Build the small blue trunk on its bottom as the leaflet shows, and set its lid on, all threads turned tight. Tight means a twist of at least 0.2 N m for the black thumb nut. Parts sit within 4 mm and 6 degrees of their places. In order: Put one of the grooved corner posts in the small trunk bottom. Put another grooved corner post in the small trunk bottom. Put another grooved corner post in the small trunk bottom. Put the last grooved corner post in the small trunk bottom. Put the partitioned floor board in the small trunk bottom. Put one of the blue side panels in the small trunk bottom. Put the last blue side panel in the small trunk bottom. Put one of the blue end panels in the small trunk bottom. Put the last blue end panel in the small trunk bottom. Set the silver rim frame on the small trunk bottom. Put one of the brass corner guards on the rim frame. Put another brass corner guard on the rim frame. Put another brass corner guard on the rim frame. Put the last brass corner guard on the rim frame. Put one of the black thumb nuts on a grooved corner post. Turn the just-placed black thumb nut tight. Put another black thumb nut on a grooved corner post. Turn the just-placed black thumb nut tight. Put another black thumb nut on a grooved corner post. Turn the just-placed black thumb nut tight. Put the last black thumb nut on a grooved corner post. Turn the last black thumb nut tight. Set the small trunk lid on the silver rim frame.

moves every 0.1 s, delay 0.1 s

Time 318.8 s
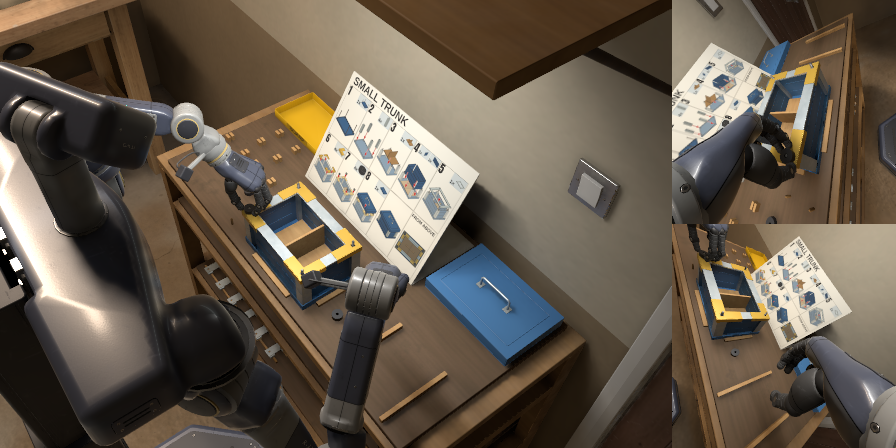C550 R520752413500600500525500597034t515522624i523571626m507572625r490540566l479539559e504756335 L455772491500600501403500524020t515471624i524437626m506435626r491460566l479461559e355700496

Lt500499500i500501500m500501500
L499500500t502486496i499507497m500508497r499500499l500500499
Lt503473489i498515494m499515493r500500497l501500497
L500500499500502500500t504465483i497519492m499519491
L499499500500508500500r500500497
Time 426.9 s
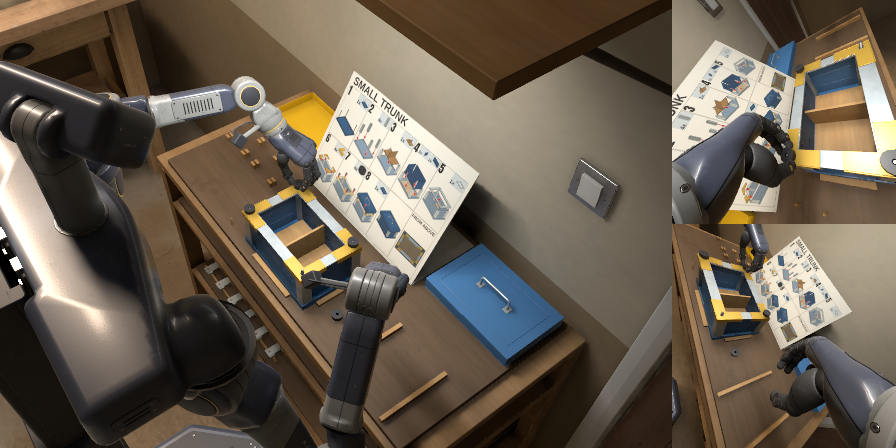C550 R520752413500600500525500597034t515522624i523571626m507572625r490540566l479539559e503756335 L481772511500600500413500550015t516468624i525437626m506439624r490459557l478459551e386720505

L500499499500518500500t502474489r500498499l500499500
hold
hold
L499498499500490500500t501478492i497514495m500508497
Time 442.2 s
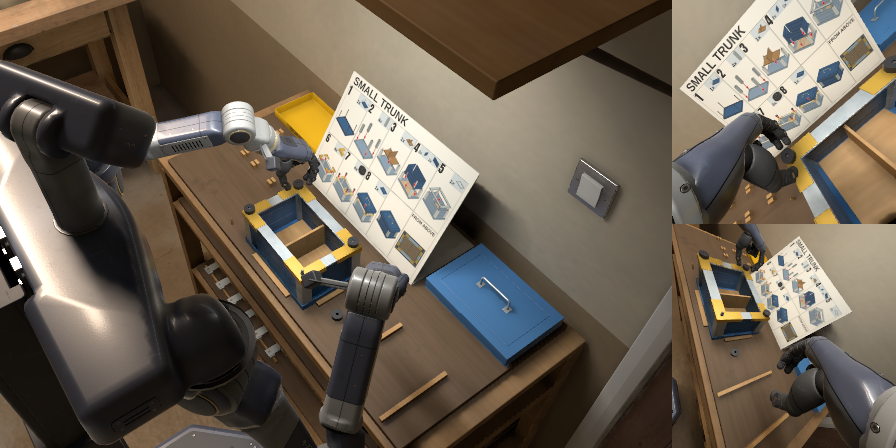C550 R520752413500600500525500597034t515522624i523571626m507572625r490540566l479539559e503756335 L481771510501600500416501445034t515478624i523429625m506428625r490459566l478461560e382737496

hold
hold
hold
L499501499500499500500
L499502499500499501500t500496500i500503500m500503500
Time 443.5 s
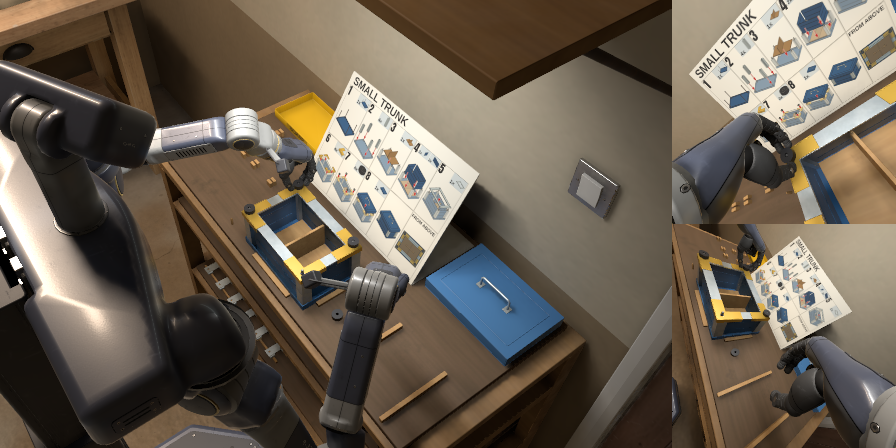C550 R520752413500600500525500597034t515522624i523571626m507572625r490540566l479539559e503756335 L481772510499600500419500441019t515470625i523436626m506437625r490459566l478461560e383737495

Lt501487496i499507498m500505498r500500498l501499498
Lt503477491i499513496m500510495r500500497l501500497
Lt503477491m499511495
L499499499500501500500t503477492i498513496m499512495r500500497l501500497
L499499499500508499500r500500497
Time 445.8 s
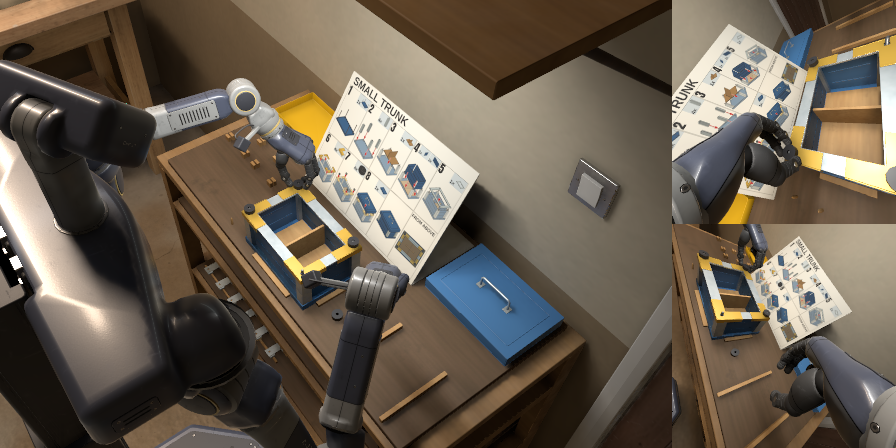C550 R520752413500600500525500597034t515522624i523571626m507572625r490540566l479539559e503756335 L481772512500600500403500524018t527468623i524431626m505440624r490458556l478458551e382728500

Lt491509501i500495499m501486501r500502506l501502506
Lt491507501i500499499m501491501r500501505l500501504
Li500502500l500501502
Lt497501500m500501500r500500502l500500502
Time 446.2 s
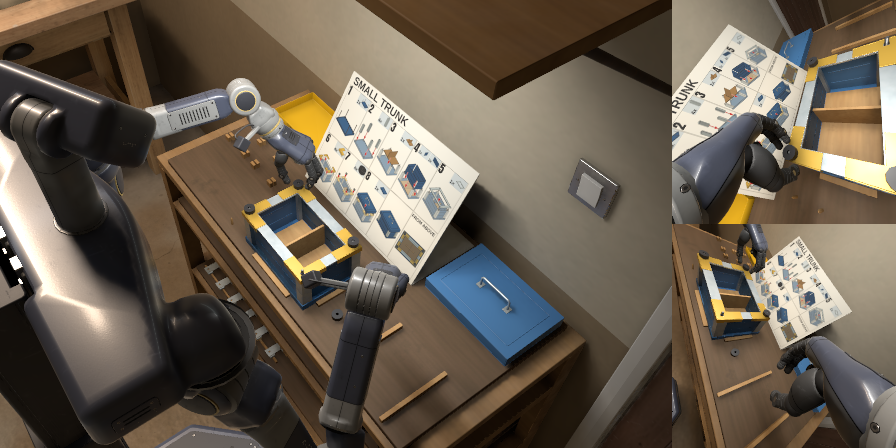C550 R520752413500600500525500597034t515522624i523571626m507572625r490540566l479539559e503756335 L481772512500600500403500524035t517477624i524427625m506428625r490459561l478460555e382728501

hold
L499499498500498500500r500500502
L500499496500490500500t499500500r500500502l501500502
L500499494500481500500r500500502
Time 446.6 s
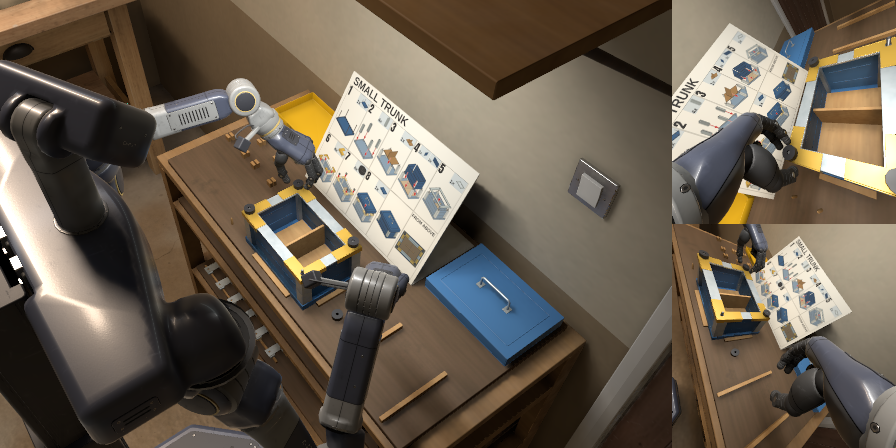C550 R520752413500600500525500597034t515522624i523571626m507572625r490540566l479539559e503756335 L481772511500600500401500517034t516477624i524428625m506429625r490459563l478461558e381729500

L499499495500470500500r500500502
L499500496500461500500r500500502l500500501
L500499498501457500500
L500498499501457500500
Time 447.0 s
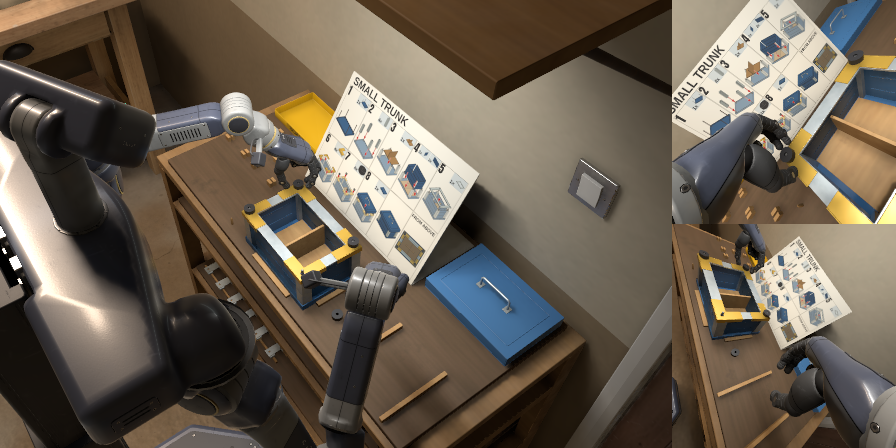C550 R520752413500600500525500597034t515522624i523571626m507572625r490540566l479539559e503756335 L481772510499600500407499464034t515477624i524428625m506429625r490459566l479461559e379733497

L501499499500463500500
L501499499500471500500e518508500
L500499499500484500500
hold
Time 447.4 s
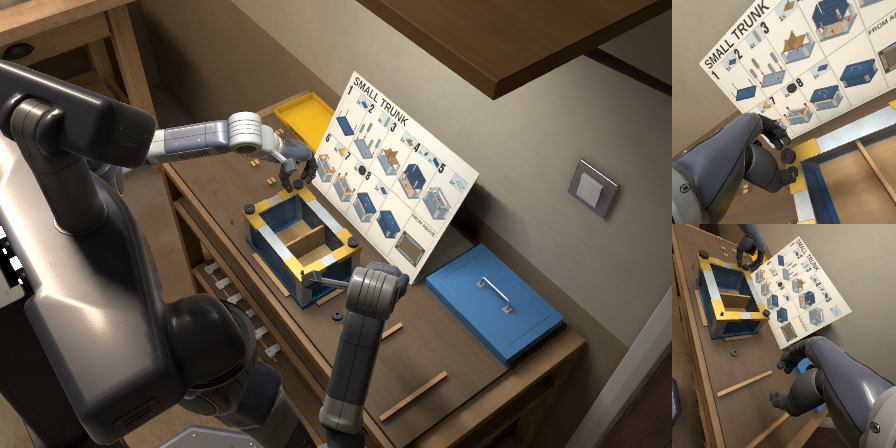C550 R520752413500600500525500597034t515522624i523571626m507572625r490540566l479539559e503756335 L481771510500600500430500428034t515477624i524428625m506429625r490459566l478461559e385737496

hold
L498500499501500500500
L499501499t500497500i500504500m501503500
Lt500496500m501504500
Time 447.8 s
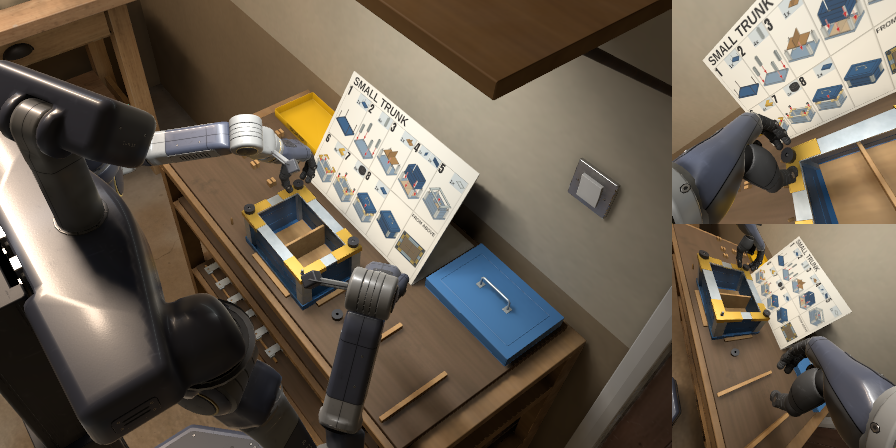C550 R520752413500600500525500597034t515522624i523571626m507572625r490540566l479539559e503756335 L481772510500600501431500428033t515477624i524429625m506429625r490459566l478461559e385737496

Li500505500
Lt500497500i500505500m500504500
Lt500497500i500505500m500504500
Lt500497500i500505500m500504500
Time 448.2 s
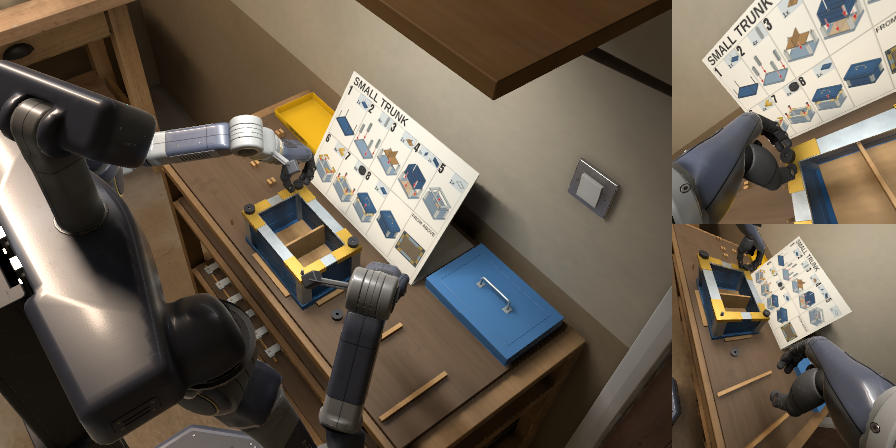C550 R520752413500600500525500597034t515522624i523571626m507572625r490540566l479539559e503756335 L481772510500600501431500428023t515473624i524435625m507434625r490459566l478461559e385737496

Lt500497500i500505500m500504500
Lt499497500i499500500m500499500
Lt499499500
Lt501485496i498509497m499507497r500500499l501500499
Lt503470488i498518494m499516494r500500497l501500497
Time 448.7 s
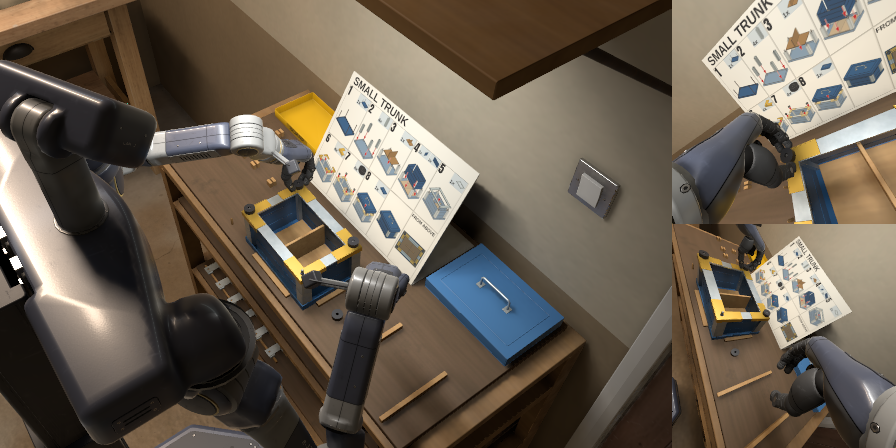C550 R520752413500600500525500597034t515522624i523571626m507572625r490540566l479539559e503756335 L481772510500600501431500428019t515469624i523436626m507435625r490459566l479461559e385737496

Lt505460479i497525490m499522490
L498499500500501500500i496523490m499520490r500500497
L498499499500508500500t504461479m498521490r500500497l501500498
L498499499500516500500i493521491l501500498
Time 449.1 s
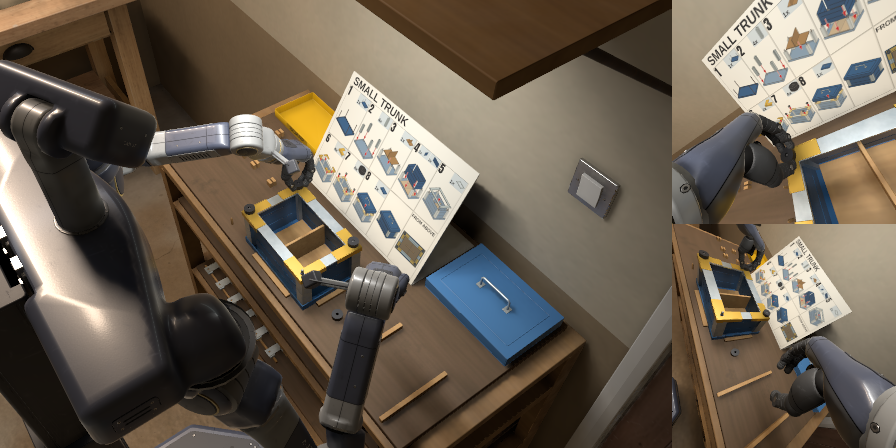C550 R520752413500600500525500597034t515522624i523571626m507572625r490540566l479539559e503756335 L481772510500600501427500431015t516467624i521438625m508437625r490459562l479461556e384737496

L495499501500525501500i499524490r500500497l500500498
L494499502500533501500l500500498
L494500503500537500500r500499497l500500498
L494500503500537500500t497462480i499526489l500499498
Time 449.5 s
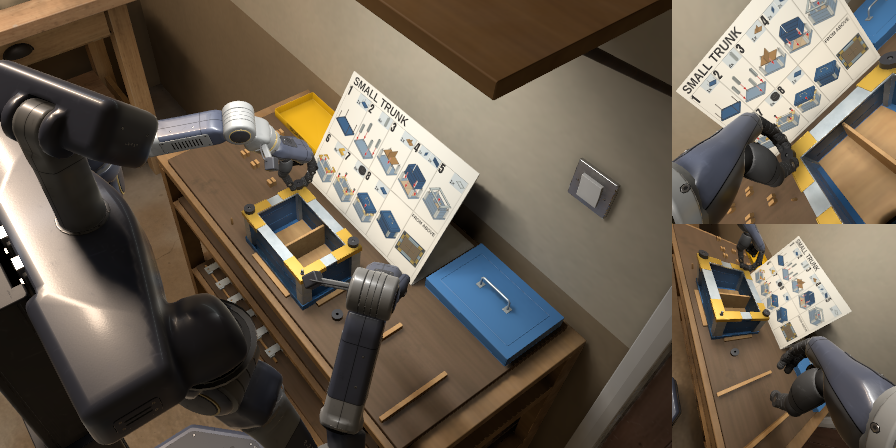C550 R520752413500600500525500597034t515522624i523571626m507572625r490540566l479539559e503756335 L481772511500600501404500471014t525466623i520437626m509438624r490460559l479461554e378731498

L495499503500531500500t493463480i499527488r500499498l500499498e500485508
L495499502500524500500t488465481r500499498
L495498501500514500500
Lt484466482i493524490m497516492r500499499l500499499
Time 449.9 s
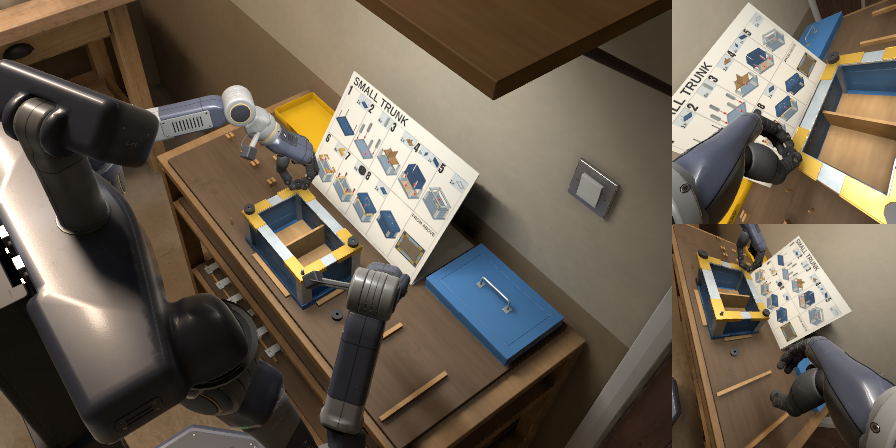C550 R520752413500600500525500597034t515522624i523571626m507572625r490540566l479539559e503756335 L481772511501600501400501505009t531463622i527438626m508441624r490458557l478460552e378728500

L495498501t491463480i492526489m497519490
hold
L498499501500500500500
Lt491479488i492523490m505518491r499499499
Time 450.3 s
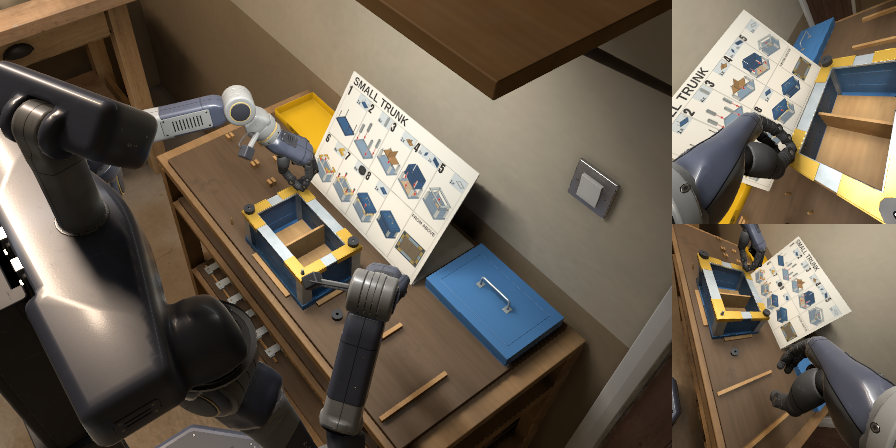C550 R520752412500600501525500597034t515522624i523571626m507572625r490540566l479539559e503756335 L481772510501600500400501506000t530448616i529443625m500443624r490458556l478459551e379728500

Lm505518491
hold
Lt492479487i494525489m505520489
L496501503i495527488m502520488
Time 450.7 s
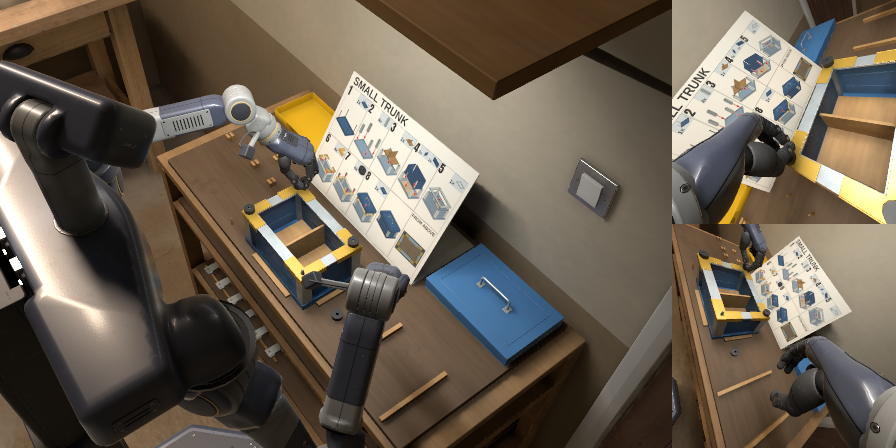C550 R520752412500600500525500597034t515522624i523571626m507572625r490540566l479539559e503756335 L482771510501600500400501506000t530445616i523440626m503444625r490457556l478459551e379728500

Lm502519489
Lt494485489i496527488
Lt494487491i497523491
L491499501501500501500t491501499i498515495m500506496r500501502l500501501
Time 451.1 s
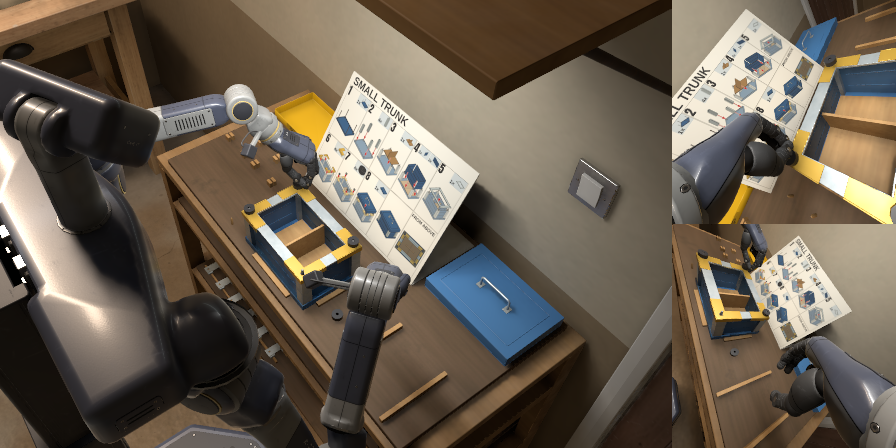C550 R520752413500600500525500597034t515522624i523571626m507572625r490540566l479539559e503756335 L482772511502600500400502506000t528442615i524439627m505448624r489457556l478459551e379728500

L490499502t490524506i499497500m501490500r500501503l501502506
L491499502t488537508i500486501m501483501r500501506l501502505
Lt487541509i500486501m501482501r500501505
Lt490538507i499491499m501485501l500500502
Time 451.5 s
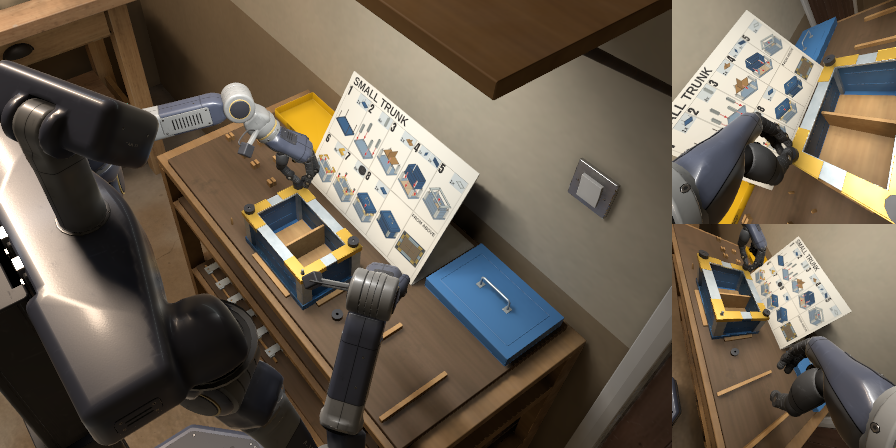C550 R520752412500600501525499597034t515522624i523571626m507572625r490540566l479539559e503756335 L480770512501600501400501506022t518467620i524427628m506432625r490459561l479461556e378728500

L499504501500501501500t494521503i499499498m500495500r500500502l500500502
Lt500501501i500502499m500501500r500500502
Lt502493501i500503499r500500502l501500502
Lr500500502
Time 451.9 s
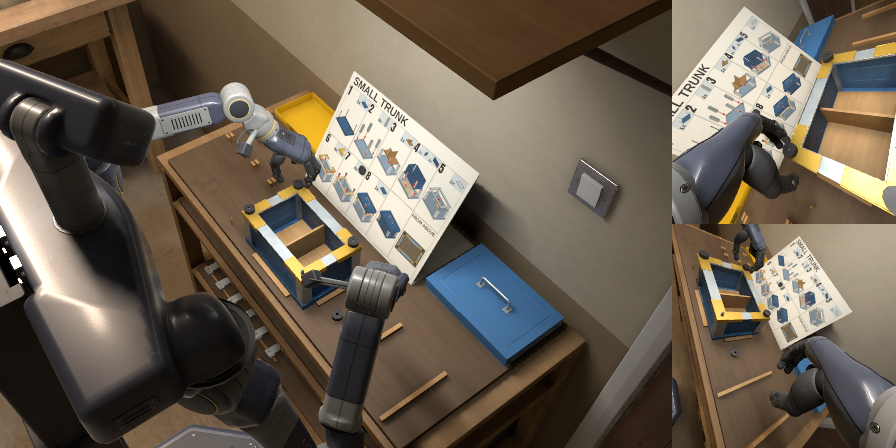C550 R520752413500600500525500597034t515522624i523571626m507572625r490540566l479539559e503756335 L480772512500600501400500507041t514483623i523427626m506428625r490459564l478461558e378728500

L499498497500497500500t501495500l501500502
L501498495500491500500t500497500i500501499r500501501l500500501
L503499493500484500500r500501501
L502499495500476500500t500499501
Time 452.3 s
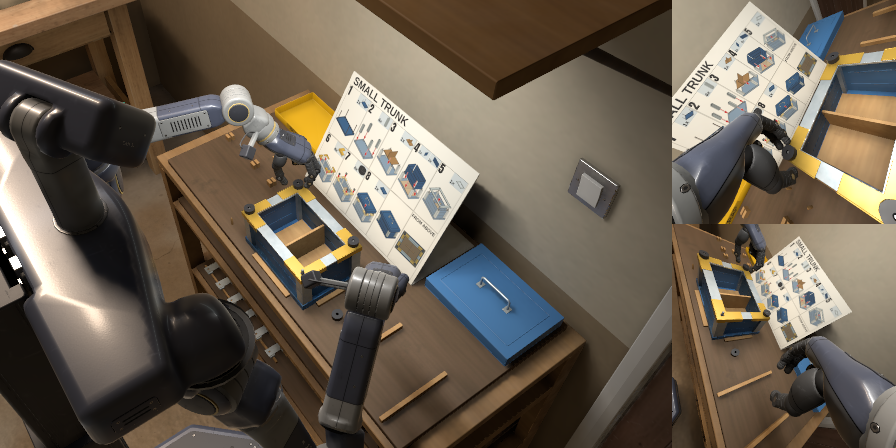C550 R520752413500600500525500597034t515522624i523571626m507572625r490540566l479539559e503756335 L480771511500600500400500493035t515478624i523429625m506429625r490459565l479461560e378728499

L501499497500472500500
L500499498500475500500e504506498
L500499499501481500500
L500499499501490500500
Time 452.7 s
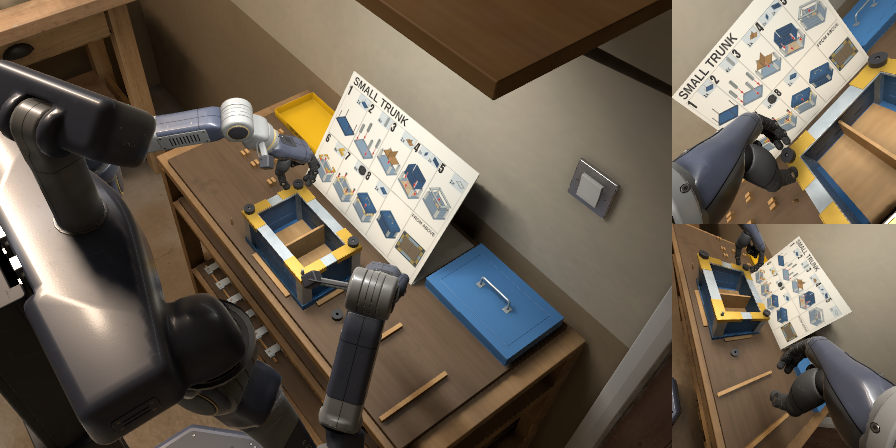C550 R520752413500600500525500597034t515522624i523571626m507572625r490540566l479539559e503756335 L481771510500600501409500458034t515478625i523429625m506429625r490460566l478461560e379731498

L499500499
hold
hold
L500500499499501500500
Lt500495500i500503500m500504500
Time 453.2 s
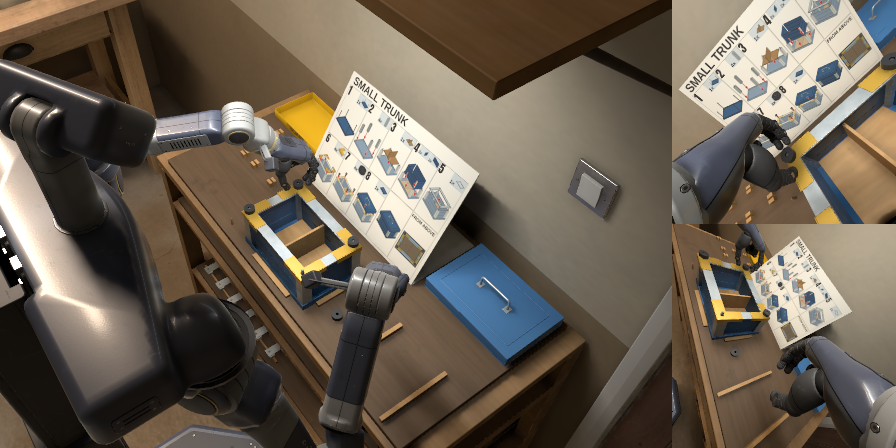C550 R520752413500600500525500597034t515522624i523571626m507572625r490540566l479539559e503756335 L481771510500600501410500456034t515478625i523429625m506429625r490460566l478461560e379731498

Lt500494500i500504500m500505500
Lm500505500
Lt500495500i500504500m500505500
Lt500495500i500504500m500505500
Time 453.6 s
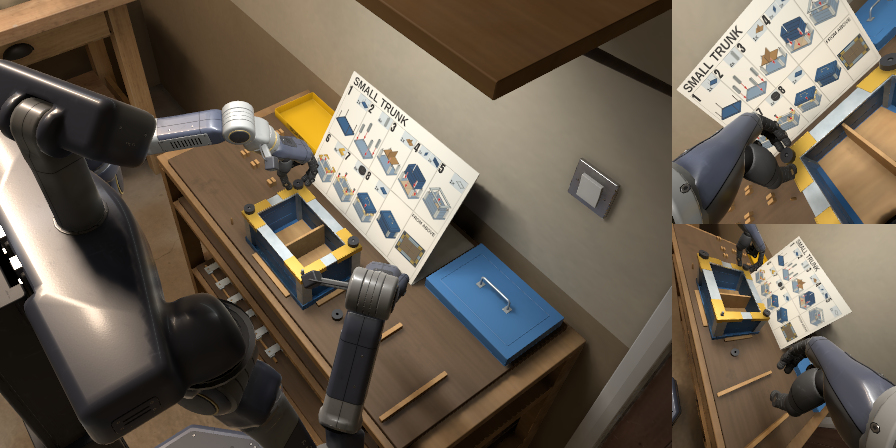C550 R520752413500600500525500597034t515522624i523571626m507572625r490540566l479539559e503756335 L481772510500600500410500456025t515473625i523432625m506433625r490460566l478461560e379731498

Lt500495500i500504500m500505500
Lt500497500i500504500m500500499
Lt501494498i500502499m500503498
Lt502482494i499507498m499509497r500500498l501500498
Lt503471488i498512495m499514494r500500497
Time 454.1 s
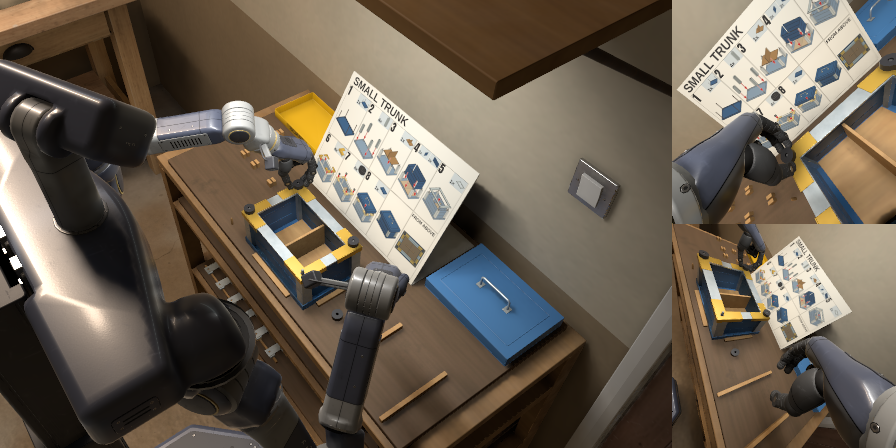C550 R520752413500600500525500597034t515522624i523571626m507572625r490540566l479539559e503756335 L481772510500600500410500456018t515469625i524435625m506436625r490460566l478461560e379731498

L500499499500501499500t502477492i499510497m499511496l501500497
L500499499500508499500i499511497r500500497
L499499500500516500500t503478492i499510497m500510496r500500497l501500497
L499499501500525500500t503476491i498511497m500511496
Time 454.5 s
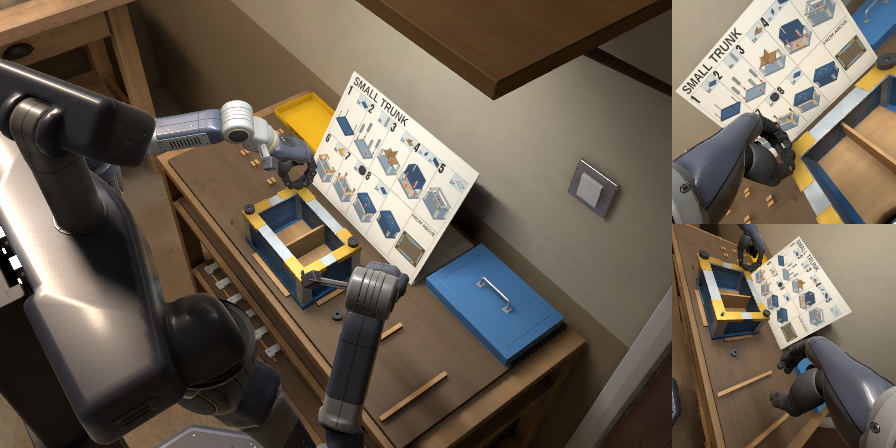C550 R520752413500600500525500597034t515522624i523571626m507572625r490540566l479539559e503756335 L481772510500600500408500461015t515467624i524436625m505438625r490460563l479461557e378731498

L500499501500533500500t501478492m500509497r500500497l500500498
L500499502500536500500t499477491i498512496m500509496l500500498
L501499502500536500500t497474489i498514495m501510495r500499497l500500498
L501499501500531499500t494472487i498516494m501510495l500499498
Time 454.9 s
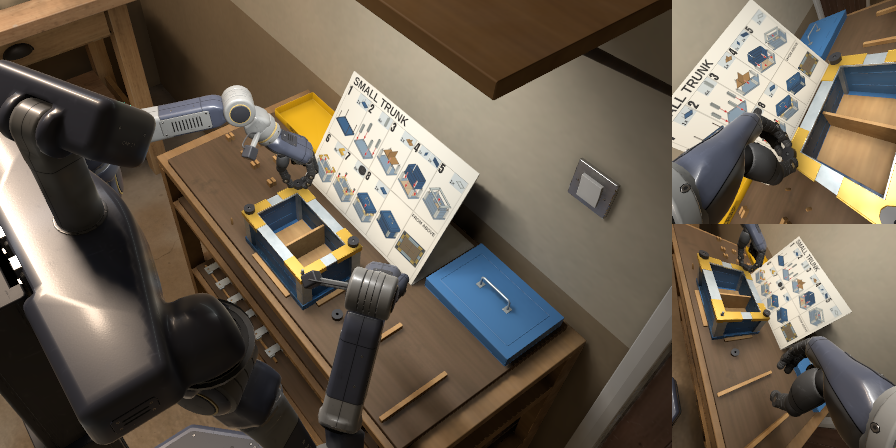C550 R520752413500600500525500597034t515522624i523571626m507572625r490540566l479539559e503756335 L481772511499600500401500512013t523466624i523435625m505441624r490460559l479461554e381726501

L501499500500524499500t491472487i498518494r500499498
L501498499500514500500t488472487r500499499l500499499e511495505
Lt485473487m500507496r500499499l500499499
hold
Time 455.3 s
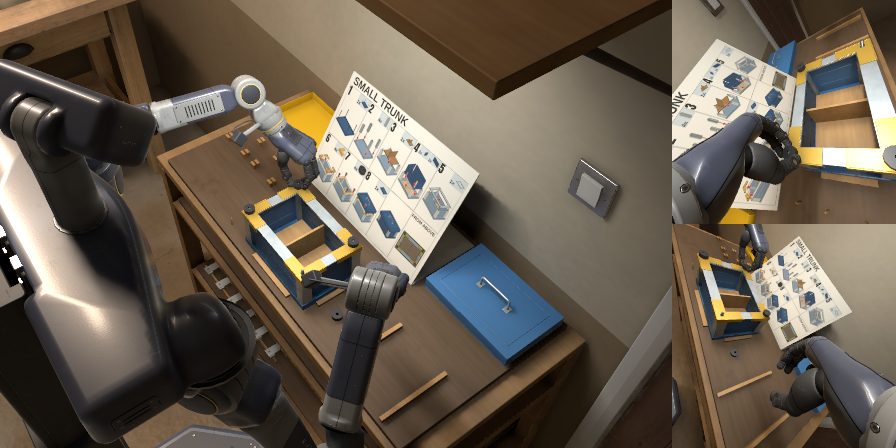C550 R520752413500600500525500597034t515522624i523571626m507572625r490540566l479539559e503756335 L481772512500600499408500539011t528465623i524434625m506443624r490459557l478460552e385725503

Lt483473487i498519493r500499499l500499499
Lt482473487
Lt489479491i498515495m500505497
Lt494493498i499505499m500502499
Lt500501500i499499500m500499500r500501500
Lt500502500i500498500m500497500
